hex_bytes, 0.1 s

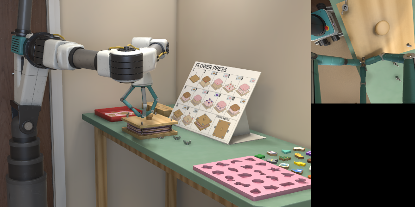R -52 453 1931, 0 100 0, 94 0 -33, 10, tips 0 -11 166, 11 6 167, -9 5 167. Base. Camera 518, 0 19 98, 100 0 0

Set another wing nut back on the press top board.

7FE80184F800800800FFF800800800800800800800800800800800800
